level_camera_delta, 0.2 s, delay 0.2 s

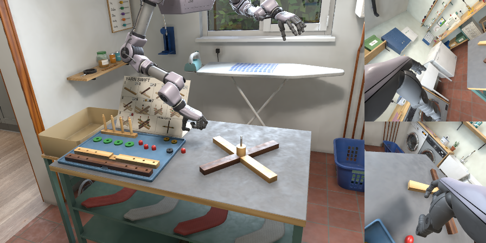R 16 597 1216, 0 100 -1, 100 0 -5, 27, tips 15 17 109, 24 76 110, 5 43 74, -11 40 66, -27 37 60. L 545 255 1566, 32 91 -28, -25 36 90, 96, tips 15 12 123, 26 -105 124, 5 -106 125, -16 -106 122, -40 -102 103. Base. Camera 691, -3 41 91, 100 7 0

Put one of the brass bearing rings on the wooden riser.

R420534544501507500497t500502500i500498500m500500501r500500499l500500500 L500500500500500500500 B500500500
